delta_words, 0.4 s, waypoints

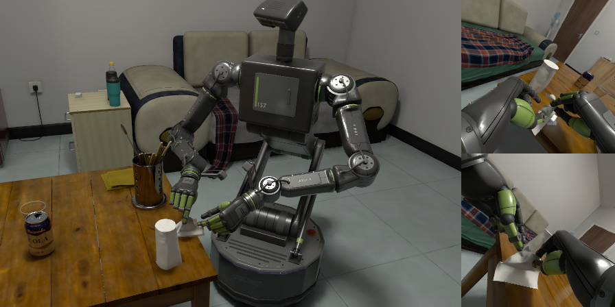R -107 693 978, -13 78 -61, -1 -62 -79, 0, tips 12 42 125, 18 52 126, 7 44 66, -10 42 59, -21 41 54. L -50 683 968, -86 47 19, 22 1 97, 11, tips 15 -28 125, 15 -66 125, 7 -43 74, -10 -40 66, -22 -39 60. Camera 1323, 2 43 90, 100 -5 0

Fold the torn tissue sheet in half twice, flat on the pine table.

R right 0 tipaway 0t503507498i501493498m500500500r500499501l500500501 L left 17 down 11 away 3 tipaway 0 open 1t500500500i500500500m500500500r500500500l500500500
